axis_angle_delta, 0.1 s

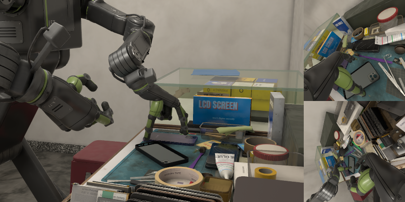R 405 -363 222, 0 100 0, 58 0 -82, 13, tips 18 27 107, 18 67 108, 6 44 74, -10 40 66, -21 39 60. L 467 -110 77, 0 0 -100, -72 -69 0, 96, tips 15 9 124, 24 -102 125, 6 -103 125, -10 -40 66, -22 -39 59. Base. Camera 694 -947 349, -29 93 -21, 95 30 -1

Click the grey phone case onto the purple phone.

right position: 0.0 0.0 0.0; thumb: 0.0 -0.1 0.0; index: 0.0 0.0 0.0; middle: -0.1 0.0 -0.1; ring: 0.0 0.0 -0.1; little: 0.0 0.0 0.0
left position: 0.0 0.1 -0.5; rotation: 0.11 0.11 0.99 0.5; thumb: 0.0 0.0 0.0; index: -0.1 -0.1 0.0; ring: 0.0 -0.1 0.0; little: 0.0 -0.1 0.0
base: 0.0 0.0 0.0
